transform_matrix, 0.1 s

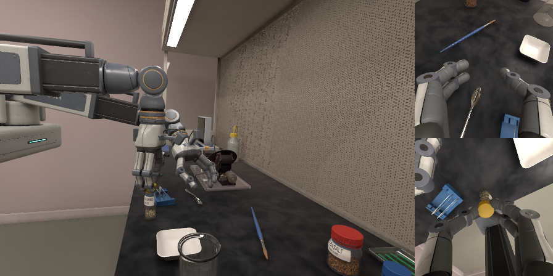R 549 -92 89, 0 1 -100, -29 -96 -1, 16, tips 0 -16 144, 12 17 146, -12 17 146. L 681 -41 76, 43 -64 -64, -81 -58 4, 48, tips 0 33 146, 12 -32 147, -12 -32 147. Camera 627 -588 268, 11 99 -12, 99 -10 5
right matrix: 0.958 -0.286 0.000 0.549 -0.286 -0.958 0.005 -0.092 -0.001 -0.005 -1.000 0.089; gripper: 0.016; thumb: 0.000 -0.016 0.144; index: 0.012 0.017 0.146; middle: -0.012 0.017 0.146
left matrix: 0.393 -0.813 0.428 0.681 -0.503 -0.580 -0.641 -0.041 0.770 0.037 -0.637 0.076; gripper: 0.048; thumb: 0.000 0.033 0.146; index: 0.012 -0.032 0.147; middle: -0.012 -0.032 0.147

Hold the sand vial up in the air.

right matrix: 0.958 -0.286 0.000 0.549 -0.286 -0.958 0.005 -0.092 -0.001 -0.005 -1.000 0.090; gripper: 0.001; thumb: 0.000 0.010 0.131; index: 0.012 -0.005 0.137; middle: -0.012 -0.004 0.137
left matrix: 0.264 -0.888 0.376 0.684 -0.483 -0.459 -0.745 -0.064 0.835 0.015 -0.551 0.098
